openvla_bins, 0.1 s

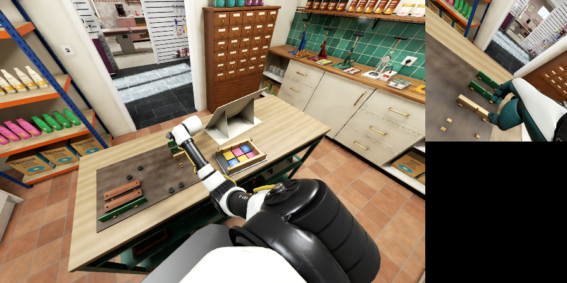R -150 9 797, -1 69 72, -50 -63 60, 24, tips 15 28 124, 23 66 125, 7 66 125, -10 40 66, -21 39 60. Base. Head -40 46. Camera 693, 0 -69 -72

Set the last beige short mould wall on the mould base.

128 133 133 128 129 129 63 128 128 128 128 128 128 128 128 128 128 128 128 128 128 128 128 128 128 128 128
